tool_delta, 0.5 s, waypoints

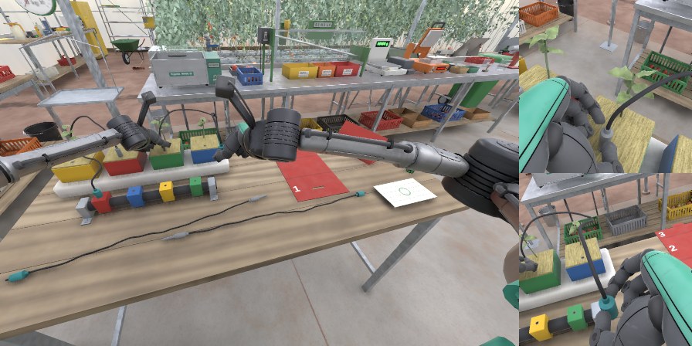R -89 260 388, -71 69 17, 23 -1 97, 5, tips 18 33 106, 19 60 108, 7 45 62, -10 43 56, -22 42 51. L -318 350 574, 32 73 60, 88 1 -47, 12, tips 18 -28 106, 17 -66 108, 6 -44 74, -10 -41 64, -22 -40 58. Base. Head -16 35. Camera 1351, 1 64 77, 100 -2 0

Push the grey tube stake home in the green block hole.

R500500500500500500495t500504497i501492496m500500501r500500500l500500500 L512500489499497499501t500500500i501501500m500500500r500501502l501501502 B500500500
